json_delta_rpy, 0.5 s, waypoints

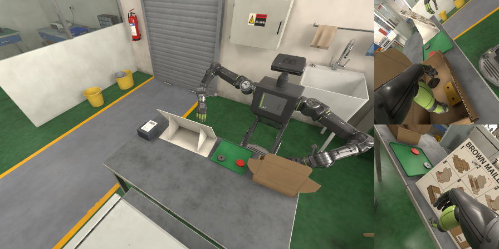R 362 -400 910, 0 1 -100, 82 58 1, 29, tips 15 25 124, 20 69 125, 4 69 125, -12 69 122, -28 71 109. L 439 245 886, 2 -2 -100, -22 98 -3, 82, tips 15 2 124, 24 -96 125, 6 -95 125, -10 -40 66, -21 -40 59. Base. Camera 1238 150 1825, -56 -46 -69, -61 79 -3

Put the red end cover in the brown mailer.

{"right": {"position": {"x": 0.2, "y": 0.0, "z": -0.3}, "rotation": {"roll": -0.1, "pitch": 0.1, "yaw": 0.3}, "thumb": {"thumb_x": 0.2, "thumb_y": -0.7, "thumb_z": -0.1}, "middle": {"middle_x": 0.1, "middle_y": -0.7, "middle_z": -0.9}, "ring": {"ring_x": 0.0, "ring_y": -0.4, "ring_z": 0.3}}, "left": {"position": {"x": 19.9, "y": -110.4, "z": 38.5}, "rotation": {"roll": 1.3, "pitch": -1.7, "yaw": 4.5}, "grip": 0.87, "thumb": {"thumb_x": -0.2, "thumb_y": 0.5, "thumb_z": 0.0}, "index": {"index_x": 0.0, "index_y": -0.7, "index_z": -0.1}, "ring": {"ring_x": 0.0, "ring_y": 0.0, "ring_z": 0.1}, "little": {"little_x": -0.1, "little_y": 1.0, "little_z": 0.7}}, "base": {"forward": 0.2, "left": 0.0, "turn_left": 0.0}}
